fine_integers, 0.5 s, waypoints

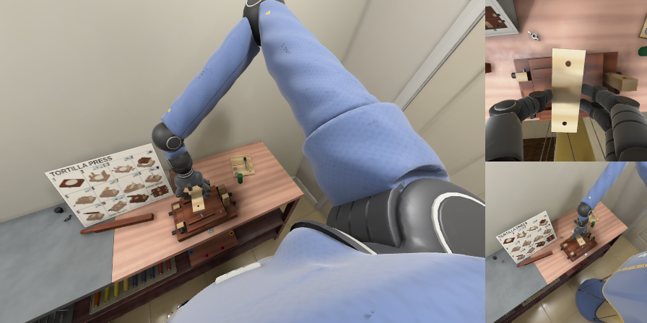R 563 -44 1025, 1 -2 -100, -22 -97 1, 45, tips 0 -34 176, 15 33 178, -15 33 178. Base. Head -30 49. Camera 126 -43 1703, 57 -33 -75, -50 -87 0
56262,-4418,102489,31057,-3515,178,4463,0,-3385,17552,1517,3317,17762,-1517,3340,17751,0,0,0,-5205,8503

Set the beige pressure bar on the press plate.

54352,-3546,101447,31280,-1367,-4,2973,0,-468,16554,1517,909,17034,-1517,1040,17118,13,0,-1,-5200,8504
